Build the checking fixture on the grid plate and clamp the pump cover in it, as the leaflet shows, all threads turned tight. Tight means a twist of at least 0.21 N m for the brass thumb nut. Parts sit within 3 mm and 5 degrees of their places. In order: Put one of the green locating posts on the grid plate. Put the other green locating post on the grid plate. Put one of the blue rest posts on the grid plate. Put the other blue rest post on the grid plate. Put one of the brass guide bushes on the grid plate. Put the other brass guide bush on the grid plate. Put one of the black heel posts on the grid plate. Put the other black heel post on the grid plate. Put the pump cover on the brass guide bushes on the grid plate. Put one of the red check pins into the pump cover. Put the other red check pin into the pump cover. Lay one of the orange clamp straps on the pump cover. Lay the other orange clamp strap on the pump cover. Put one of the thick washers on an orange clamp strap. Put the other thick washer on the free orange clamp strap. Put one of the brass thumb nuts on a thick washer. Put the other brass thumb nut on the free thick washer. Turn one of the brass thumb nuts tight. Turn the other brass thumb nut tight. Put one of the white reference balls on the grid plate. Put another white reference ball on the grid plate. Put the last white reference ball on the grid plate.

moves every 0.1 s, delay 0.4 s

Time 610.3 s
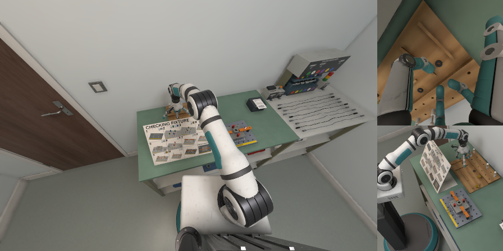C554 R476697420500600500491500600038t500469635i611464630m514520632r485520632l388464630e511586336

hold
hold
Rl498499498
R501498499500499500500
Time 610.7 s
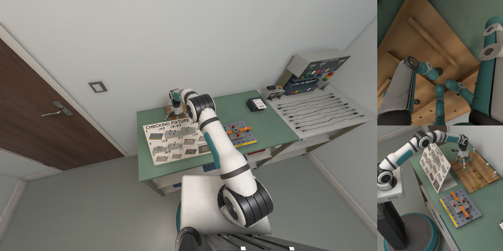C554 R476706420500600500491500600021t500481628i611464631m511515629r489515629l388464630e511592338

R501492499500497500500
R501487498500495500500l500500499
R502491497500493500500
R503499496500493500500
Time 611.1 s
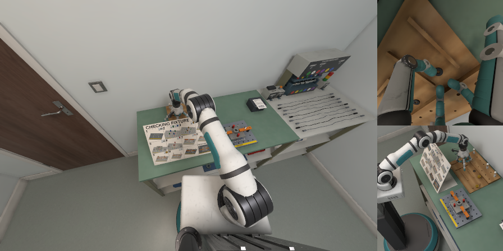C554 R476705420500600500491500600033t500475632i612464630m514520633r486520633l388464630e511592338

R503506498500493500500
R502509499500494500500l500500501
R502506499
R501501499500499500500l500500501
